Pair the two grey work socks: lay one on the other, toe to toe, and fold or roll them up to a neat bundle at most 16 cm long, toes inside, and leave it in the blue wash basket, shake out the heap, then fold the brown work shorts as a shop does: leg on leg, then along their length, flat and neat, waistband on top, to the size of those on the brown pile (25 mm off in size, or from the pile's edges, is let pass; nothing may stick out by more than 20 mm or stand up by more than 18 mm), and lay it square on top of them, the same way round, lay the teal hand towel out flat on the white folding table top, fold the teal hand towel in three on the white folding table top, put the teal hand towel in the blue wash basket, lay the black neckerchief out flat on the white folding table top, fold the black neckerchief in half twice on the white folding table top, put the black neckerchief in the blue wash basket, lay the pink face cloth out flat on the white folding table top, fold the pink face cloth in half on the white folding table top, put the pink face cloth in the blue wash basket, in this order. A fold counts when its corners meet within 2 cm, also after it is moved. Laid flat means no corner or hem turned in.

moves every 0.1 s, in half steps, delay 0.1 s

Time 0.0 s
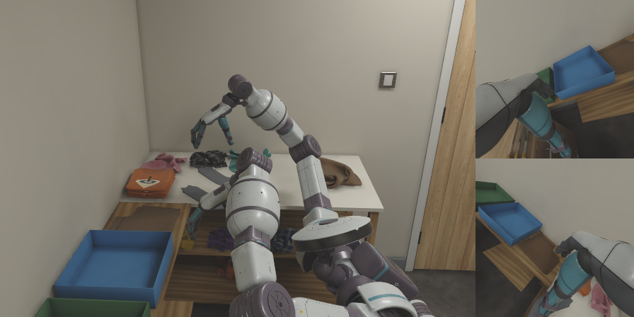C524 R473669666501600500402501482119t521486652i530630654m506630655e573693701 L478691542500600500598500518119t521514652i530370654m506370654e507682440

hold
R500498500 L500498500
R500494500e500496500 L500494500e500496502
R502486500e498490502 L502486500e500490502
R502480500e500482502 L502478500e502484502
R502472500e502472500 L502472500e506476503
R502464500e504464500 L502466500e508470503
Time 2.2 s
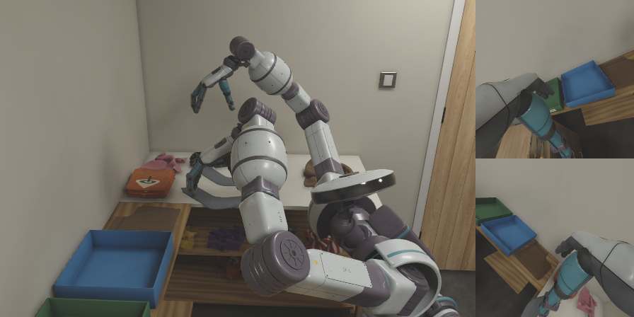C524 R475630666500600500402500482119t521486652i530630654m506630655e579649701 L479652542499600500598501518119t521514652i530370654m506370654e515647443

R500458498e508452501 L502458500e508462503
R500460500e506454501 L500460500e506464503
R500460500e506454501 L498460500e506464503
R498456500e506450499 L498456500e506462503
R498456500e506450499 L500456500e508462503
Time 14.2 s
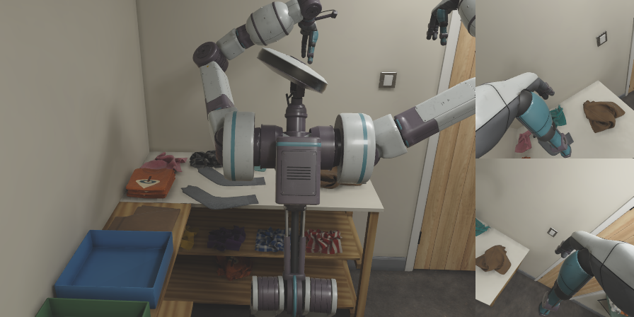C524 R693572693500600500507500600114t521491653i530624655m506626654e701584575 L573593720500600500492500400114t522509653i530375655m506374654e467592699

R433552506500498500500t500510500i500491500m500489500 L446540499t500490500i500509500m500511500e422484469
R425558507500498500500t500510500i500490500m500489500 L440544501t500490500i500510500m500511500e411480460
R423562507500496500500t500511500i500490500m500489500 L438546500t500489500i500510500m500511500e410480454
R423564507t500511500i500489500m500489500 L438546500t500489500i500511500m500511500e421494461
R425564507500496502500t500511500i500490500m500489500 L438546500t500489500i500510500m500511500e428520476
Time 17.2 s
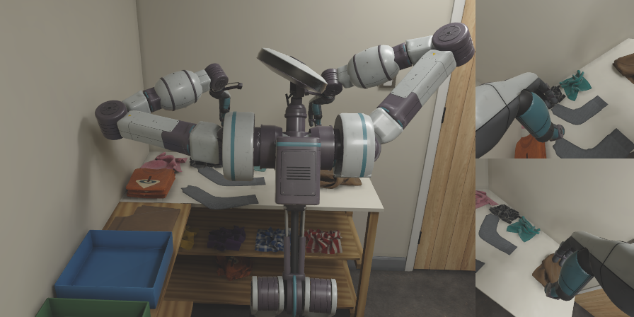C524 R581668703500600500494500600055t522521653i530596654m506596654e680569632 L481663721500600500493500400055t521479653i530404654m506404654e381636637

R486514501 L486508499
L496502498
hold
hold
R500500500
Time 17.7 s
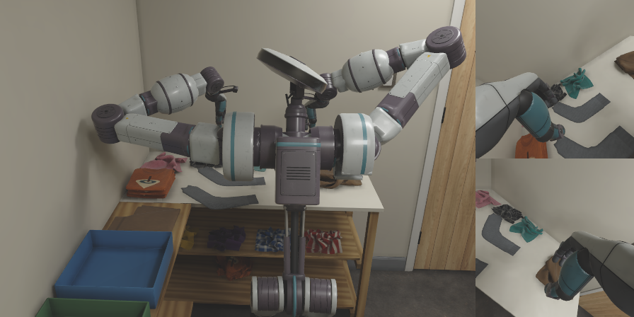C524 R578670704500600500493500600055t522521653i530596654m506596654e679570635 L479665720501600500493500400055t522480653i530404654m506404654e380637635

hold
B500498500
B499493500
B499486500
B498479500
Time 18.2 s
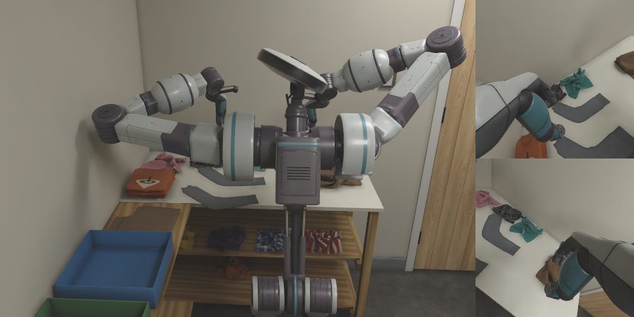C524 R579670703501600500493500600055t522521653i530596654m506596654e681570635 L480665720501600500493500400055t522480653i530404654m506404654e382637635

L506498499500500502500 B498473500
B498469500
B498466500
B497465500
B497465500
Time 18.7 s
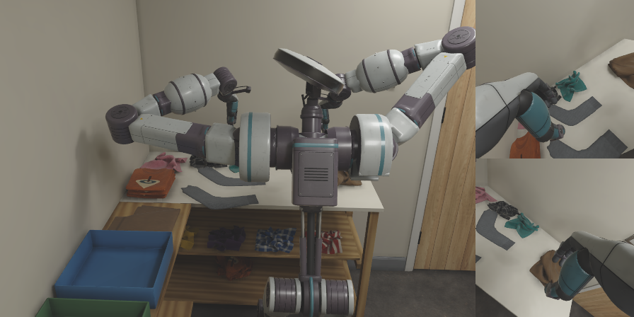C524 R594670701500600500493500600055t522521653i530596654m506596654e697570632 L495665718500600500493500400055t522480653i530404654m506404654e398637632

B497468499
B498472499
B498478500
B499484500
B499491500
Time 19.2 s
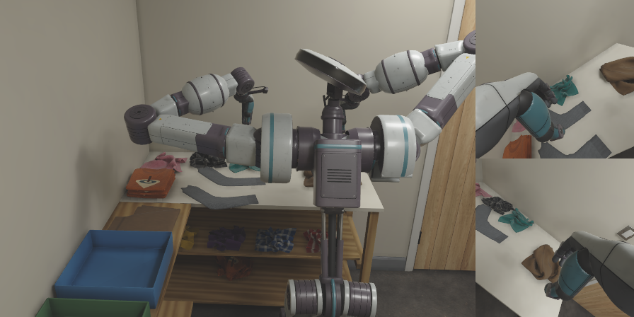C524 R610670699500600500493500600055t522521653i530596654m506596654e711570630 L510665715500600500493500400055t522480653i530404654m506404654e412637631

hold
hold
hold
hold
hold
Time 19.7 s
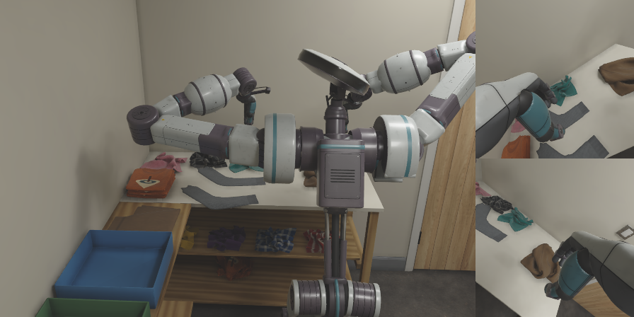C524 R610670698500600500493500600055t522521653i530596654m506596654e711570630 L511665715500600500493500400055t522480653i530404654m506404654e412637630

hold
L493508507500502500500
L484518519500506500500
L473532532500512500500
L466542541500516500500
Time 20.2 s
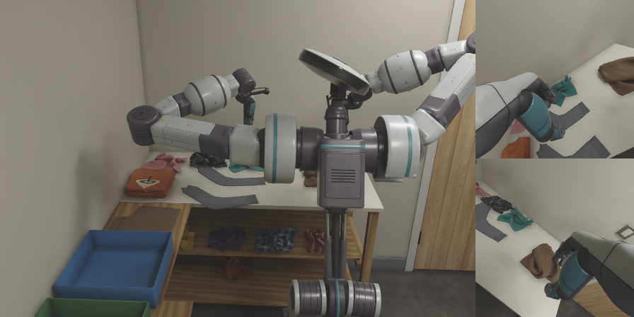C524 R611670698500600500493500600055t522521653i530596654m506596654e711570630 L509667718500600500490500400055t522480653i530404654m506404654e412638629

L458554548500518500500
L455560554500520500500
L451562558500520500500
L451560560500520498500
L451562560502522498500
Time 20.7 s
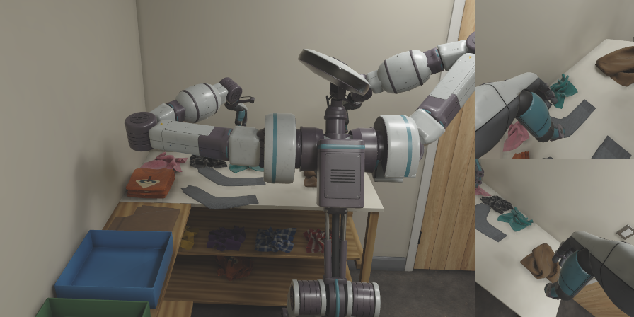C524 R610670698500600500493500600055t522521653i530596654m506596654e711570630 L498682731499600499473499404055t522479653i530404654m506404654e410642625

L452562560502522500500
L452562560502522500500
L452562560500520500500
L451562560500520500500e508508523
L451562558500520500500e510506527
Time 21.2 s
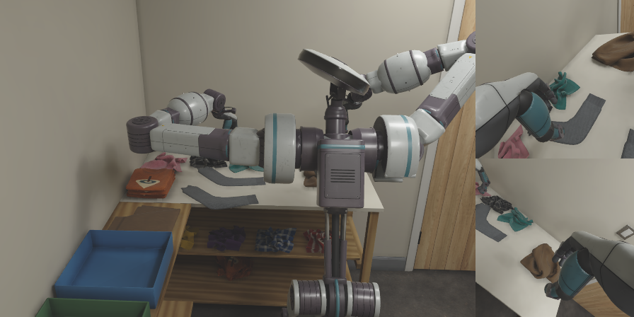C524 R610670698500600500493500600055t522521653i530596654m506596654e711570630 L485698747500600499455499411055t522479653i530404654m506404654e412646629

L452560560502522498500
L453562558502522498500
L452560560502522500500
L451562558500520500500
L452562560500520500500
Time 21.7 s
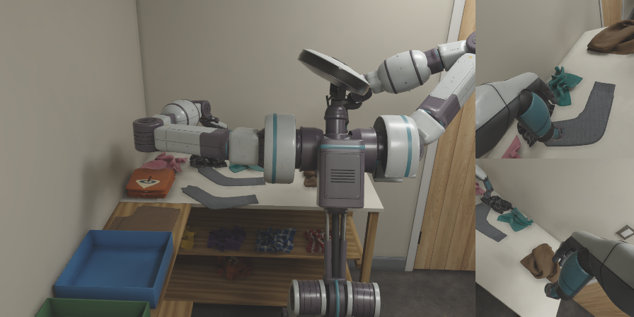C524 R610670698500600500493500600055t522521653i530596654m506596654e711570630 L473713762500600500439500421055t522479653i530404654m506404654e416650639

L453562558500520500500
L457556552502520502500
L462548545502516502500
L471536536502512502500
L480524524500508500500e520508528
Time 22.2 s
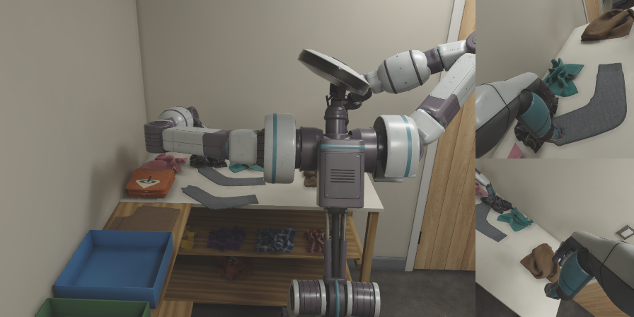C524 R610670699500600500493500600055t522521653i530596654m506596654e711570630 L461728776500600500427500432055t522480653i530404654m506404654e424657652

L491512513
hold
hold
hold
hold
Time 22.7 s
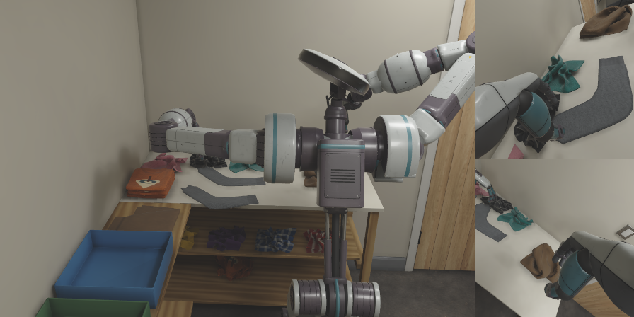C524 R610670698500600500493500600055t522521653i530596654m506596654e711570630 L459730778500600500425500434055t522480653i530404654m506404654e425657654

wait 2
R502500500 L500500500500502500500
R504498502500502502500
R508496503
R512496505502504504500
R516496505502506504500e512502483
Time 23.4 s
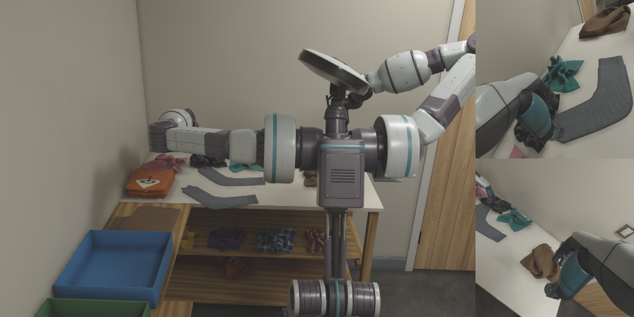C524 R611670699499600500494500600055t522521653i530596654m506596654e713571628 L459730778500600500424500435055t522480653i530404654m506404654e425657654

R520494506501508506500e512502479
R521492508501508506500e516504477
R525492508501508508500e522508474
R529492511501510510500e523510472 L500500500
R533490511501512512500e525514466
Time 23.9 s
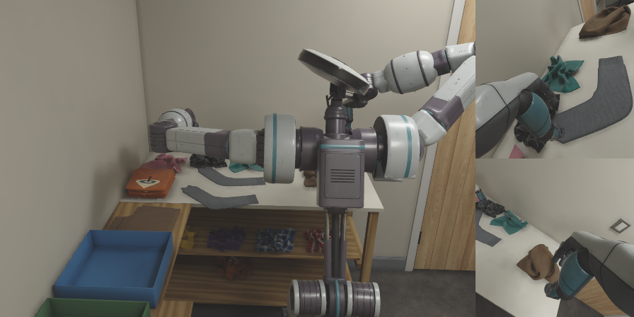C524 R617668701493600501501499600055t522521653i530596654m506596654e718573622 L459730778500600500424500434055t522480653i530404654m506404654e425657654

R535490511501512512500e527516464
R535490509503514512500e529520462
R537488509503514514500e530520460
R539490510503514516500e532526459
R543490512503514516500e534528455
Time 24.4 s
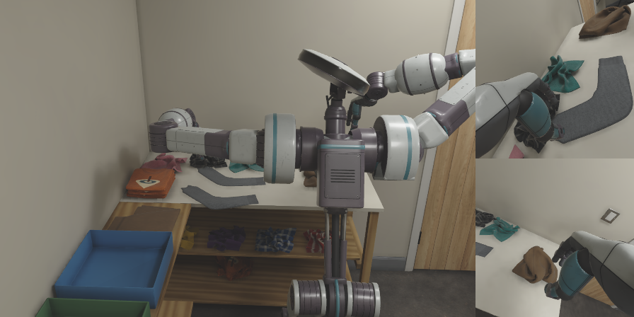C524 R625665704481598504513498599055t522521653i530596654m506596654e726578612 L459730778500600500424500434055t522480653i530404654m506404654e425657654

R545492510502516518500e534534455
R545492508502516520500e536536451
R543492508502516522500e536540451
R543494508502516524500e534546453
R543496508502516524500e536552451
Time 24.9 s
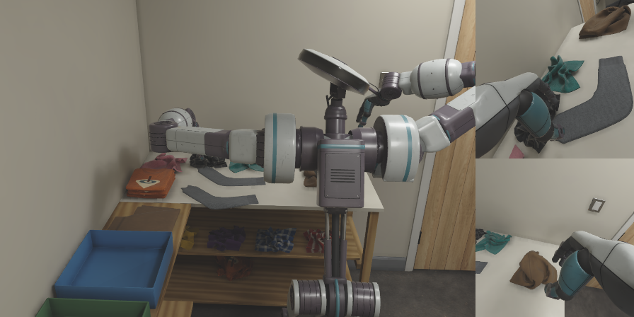C524 R636663707464593510527500596055t522521653i530596654m506596654e735589600 L459730778500600500424500434055t522480653i530404654m506404654e425658654

R541496508504516526500e534556453
R539500508503516528500e534562453
R538500505503516528500e532566455
R536504505501514530500e530572458
R532504507501514532500e527576462
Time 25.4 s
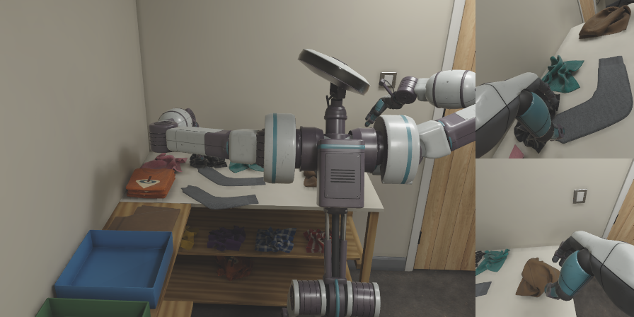C524 R645662709444581519540506592055t522521653i530596654m506596654e744605588 L459730778500600500424500434055t522480653i530404654m506404654e425657654

R527508508503514532500e525582466
R521510508503512534500e523588468
R517510510503510534500e518592476
R515512511501510534500e516594481
R511514513501510534500e511596487
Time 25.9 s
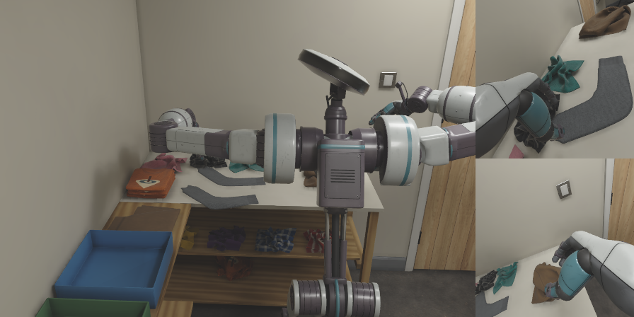C524 R651663711425560527546518587055t522521653i530596654m506596654e749628581 L459730778500600500424500434055t522480653i530404654m506404654e425658654

R509514517499510532500e510598495
R506516521497510530500e504604502 Le500500500
R508516525498510526500
R503516528496508524500
R499520532494506522500e489604529
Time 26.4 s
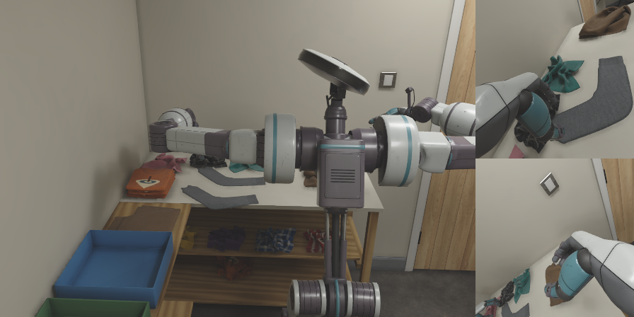C524 R652666717414539533546531583055t522521653i530596654m506596654e750654582 L459730778500600500424500434055t522480653i530404654m506404654e425657654

R495520536492506517500e487598537
R489520537491504515500e482588547
R481520538489502513500e477586556
R470518540489500511500e472580564
R460520543489500507500e470574572
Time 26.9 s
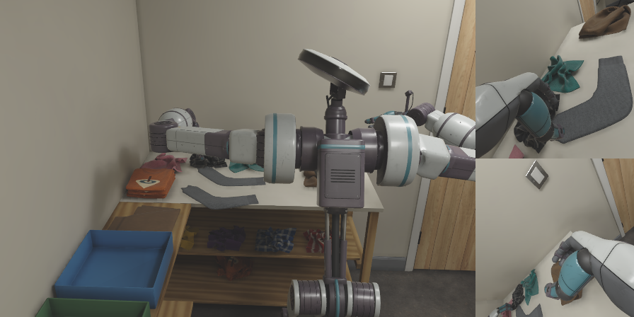C524 R649670726410529533543545578055t522521653i530596654m506596654e744677595 L459730778500600500424500434055t522480653i530404654m506404654e425657654

R450524544490496505500e465568579
R440528545490494503500e460564585
R430532546492490501500e454556588
R420538545492488497500e450550592
R410542544495486492500e446542594
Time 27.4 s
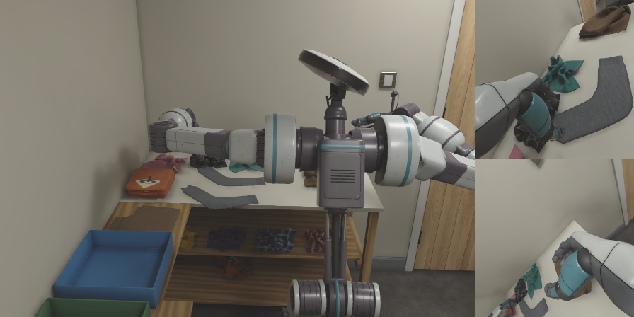C524 R634677737407528525537553576055t522521653i530596654m506596654e734693617 L459730778500600500424500434055t522480653i530404654m506404654e425657654

R402548541495484488500e441536595
R396550539497482486500e440528593
R391554534497482484500e436522593
R387552530500480480500e434516592
R383548524500480478500e430508590
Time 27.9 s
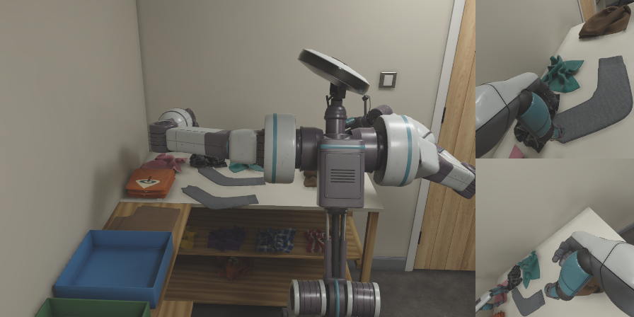C524 R608691746409540509531552580055t522521653i530596654m506596654e717700641 L459730778500600500424500434055t522480653i530404654m506404654e425657654

R382546520502478476500e428502588
R384542514504478476500e428496584
R387544510504478474500e426492582
R389538506504478472500e427484578
R393534503506478472500e425478574
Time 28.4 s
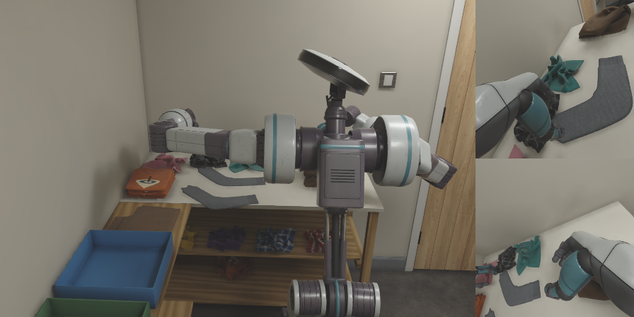C524 R579703750419558493524544586055t522521653i530596654m506596654e698698663 L459730778500600500424500434055t522480653i530404654m506404654e425657654

R398532499508480473500e428476568
R404530495508480473500e428474564
R410526494508480473500e428470560
R416524495510480473500e429466556
R422522493511482471500e429466552
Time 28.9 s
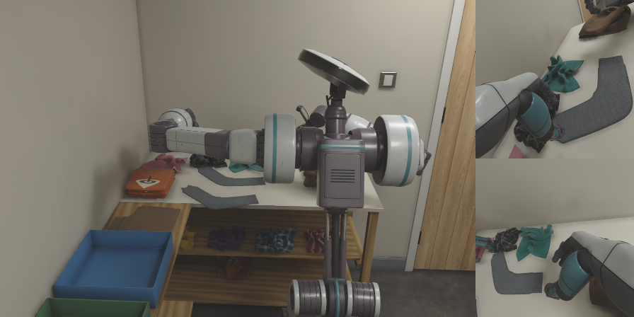C524 R555712749438577483516533593055t522521653i530596654m506596654e679691679 L459730778500600500424500434055t522480653i530404654m506404654e425657654

R428522492511482471500e432464546
R434520492512484473500e434464540
R442516495512484475500e439464537
R448516493512486475500e441464533
R452514494512486475500e443464529
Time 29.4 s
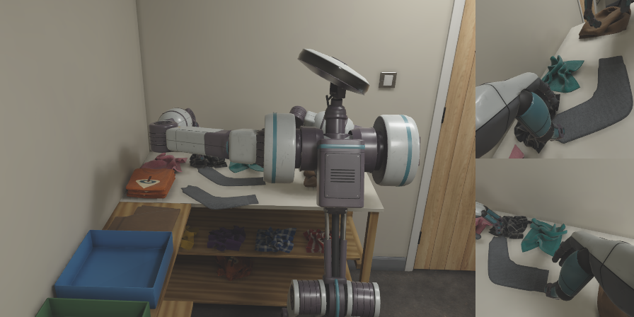C524 R539718747461591484508521598055t522521653i530596654m506596654e663682689 L459730778500600500424500434055t522480653i530404654m506404654e425657654

R456510494512488477500e446466525
R462510497510488479500e450468522
R468508499510490481500e454470520
R472506500512490481500e456470516
R476506498510492481500e459472514
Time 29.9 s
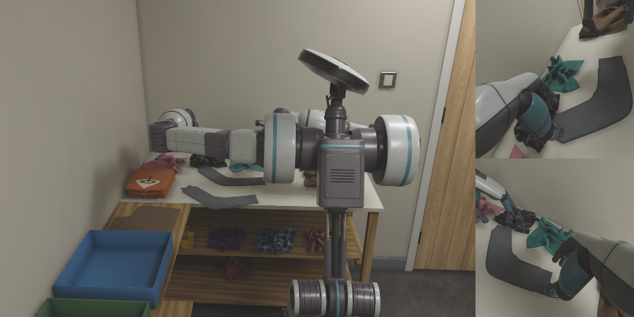C524 R529721747481598490501510599055t522521653i530596654m506596654e650674695 L459730778500600500424500434055t522480653i530404654m506404654e425658654

R478502500509492485500e463474511
R480504500507494487500e469480509
R484502501507494487500e473482508
R486502499507494489500e475484506
R490500501507496491500e482484504
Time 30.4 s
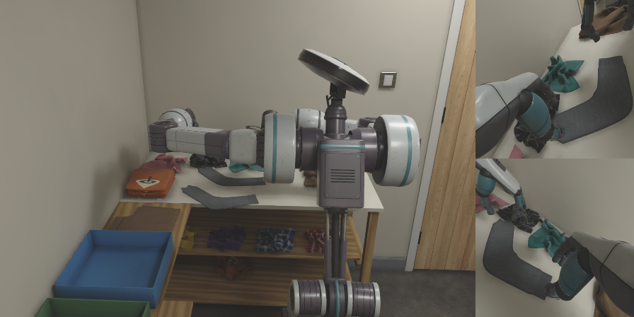C524 R525722747495600497495503600055t522521653i530596654m506596654e642668697 L459730778500600500424500434055t522480653i530404654m506404654e425657654

R492500499505498494500e486488505
R494502499503498494500
hold
hold
hold
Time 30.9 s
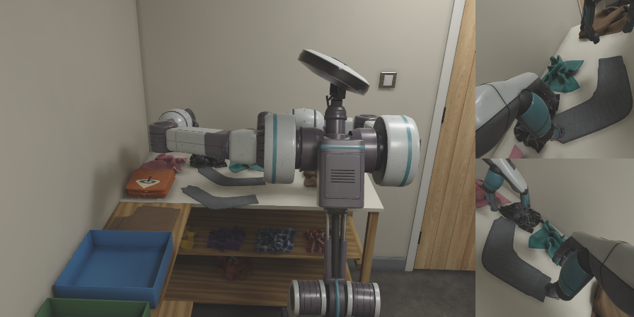C524 R524723747500600500493500600055t522521653i530596654m506596654e639666698 L459730778500600500424500434055t522480653i530404654m506404654e425657654

hold
R500508502t500503500i500497500m500497500 L500506500t500497500i500503500m500503500
R500518502t500505500i500496500m500496500 L500512500t500495500i500505500m500505500
R500530504502502500500i500495500m500496500 L498522502500502500500
R500538504t500502500i500499500m500500501 L498526502500504500500t500497500i500502500m500501500
R500548504500502500500t500511498i500493499m500497499 L498534502500506500500t500488498i500507499m500503499
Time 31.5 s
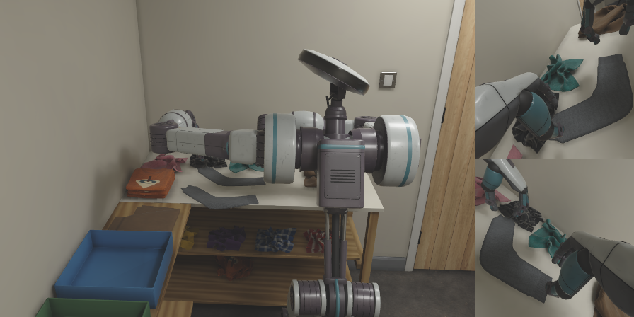C524 R524728748500600500494500600047t522525653i530591654m506592654e639670697 L459734778500600500424500436046t522475653i530409654m506409654e426659655

R499552506500504500500t500501500i500499500m500498500e492522495 L498536502502506500500t500499500i500501500m500501500
R499554506t500507499i500495499m500496499e492522495 L498540504502506500500t500495500i500504500m500503500
R500554504500504500500t499495501i500502501m500500501e493524493 L498540502500506500500t499505501i500497501m500500501
R500550504e493526493 L500536502
R499544506e495522493 L498530502500504502500
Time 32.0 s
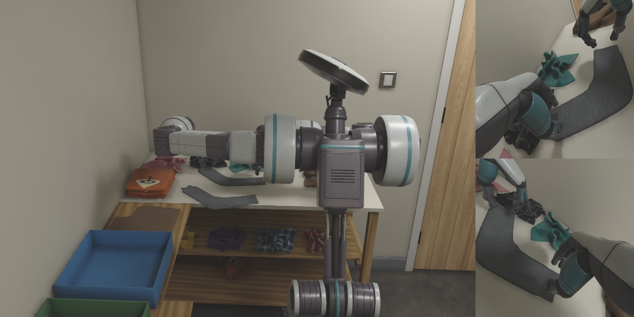C524 R523741749500600500497500600042t521527653i530589655m506590654e636676696 L459743779500600500420500439042t521472653i530411655m506410655e428664657

R500534504500502500500e497520494 L498524500t500502500
R502522504e496510496 L498514502500502500500
hold
R500504500
L500502500
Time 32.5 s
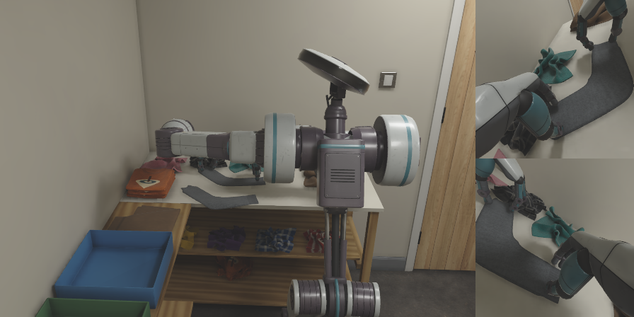C524 R524747750500600500498500600044t521526653i530590655m506591655e636678695 L458747779500600500419500441044t521474653i530410655m506410655e430665659

hold
hold
R500504500 L500502500
R500506498 L500504498
R500506498 L500506500
R500506500 L500506500
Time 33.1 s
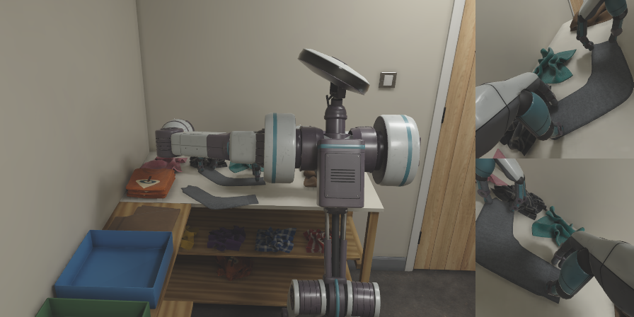C524 R523747750500600500498500600044t521526653i530590655m506591655e635679695 L458747779500600500419500441044t521474653i530410655m506410655e430666659

R500506502 L500506500
R500508500 L500506500
R500506500 L500506500
R500506500 L500506500
R500504500 L500506500
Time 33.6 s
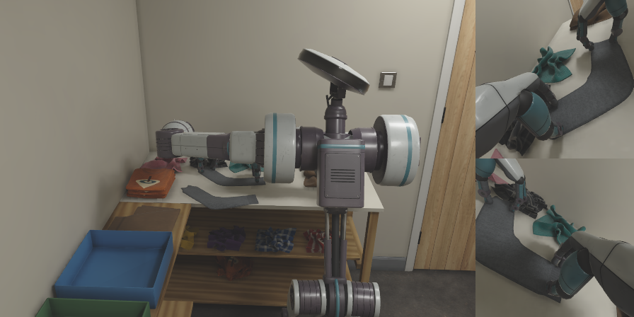C524 R523749750500600500498500600044t521526653i530590655m506591655e635680695 L458749779500600500420500441044t521474653i530410655m506410655e430666659

R500506500 L500506500
R500506500 L500506500m500499500
R500506502 L500508500
R500506502
R500508502 L498506500
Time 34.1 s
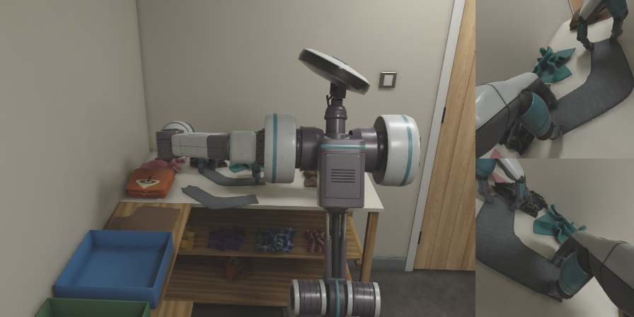C524 R523750750500600500498500600044t521526653i530590655m506591655e635681694 L458750779500600501420500441043t521474653i530410655m506411654e430667659

R500508500
R500506500 Lm500498500
hold
Rt501500500i500501500
hold
Li501499500m500499501
Rt500502501i500497500m500498500 Lt500499500i501502500m500500501
R500506502t500505500i500494500m500495500 Lt500495500i500505500m500504500
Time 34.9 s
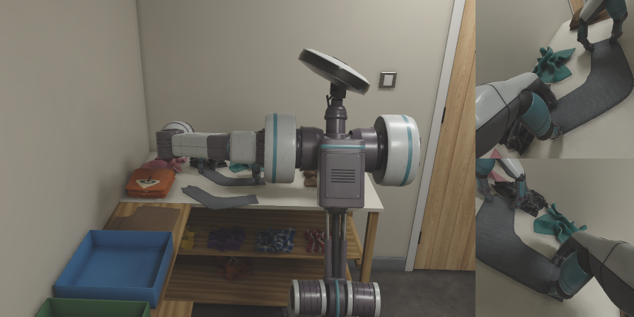C524 R524751750500600500498500600043t521526653i530590655m506590655e635681694 L458749779500600501420500441044t521474653i530410655m506409654e430667659

Rm500495500 L500508500m500505500
Rt500506500i500494500m500495500 Lt500496500i500505500m500505500
Ri500494500m500495500 Lt500496500i500506500m500505500
Rt500505500i500494500m500495500 Lm500505500
Rt500506500i500494500m500494500 Lt500496500i500506500m500505500
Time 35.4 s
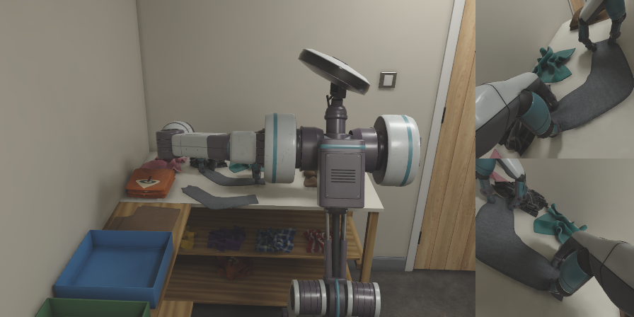C524 R524751750500600500498500600029t521531654i530580655m506582655e635681694 L459749779500600501420501441030t521468653i530417655m506417654e430667659

R500506502502500500500t500506500i500494500m500494500 Lt500496500i500506500m500505500
Rt500506500i500493500m500494500 Lt500496500i500506500m500505500
Rt501507500i500493500m500494500 Lt500496500i500506500m500505500
Rt501507500i500493500m500494500 Lt500496500i500506500m500505500
R500508502t501507499i500493499m500494499 Lt500496500i500506500m500505500
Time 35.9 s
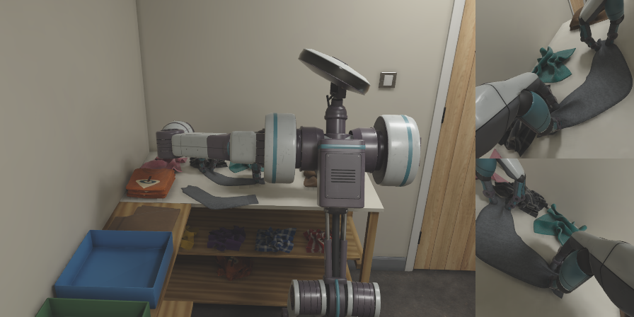C524 R523751750500600500498500600012t521539654i530570655m506573655e635681694 L459749779500600501420501441017t522462653i530425655m506425654e430667659

Rt500507499i500492499m500494499 L498508500t500495500i500507500m500505500
Rt500507500i500493500m500495500 Lt500495500i500507499m500505500
Rt500505500i500494499m500496500 Lt500495500i500507499m500505500
Rt500501500m500495500 Lt500495500i500507500m500505500
Rm500495500 Lt500495500m500505500
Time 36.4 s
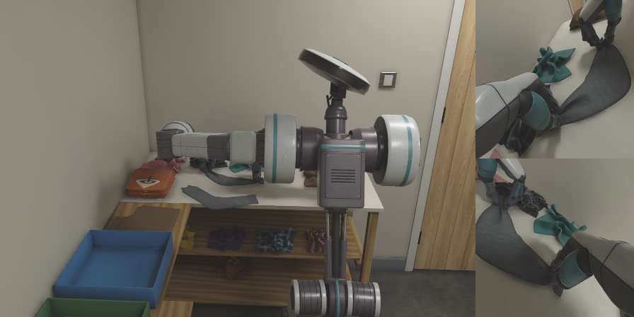C524 R523751750500600500498500600000t521543654i530562655m506565655e635681694 L459749779500600500420500441002t521456654i530435655m506432654e430667659

R502506500t500505499m500500499 Lt500494500i500505499m500505500
Rt502518495i500490497m500498498 Lt500493500m500505500
R500508500t503530490i499483493m501494496 Lt500496499m500501500
Rt504537484i498477489m501491495 Lt501484495i499512496m500504498
L498508502t503472489i498520492m501508496
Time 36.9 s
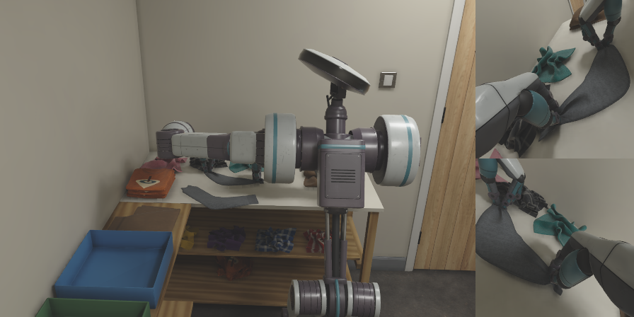C524 R523751750500600501498499600000t521547654i531563655m506562653e635682694 L459749779500600500420500441000t521453654i530436655m506437654e430667659

Lt504463484i498526488m501511494
hold
hold
hold
R502508502
hold
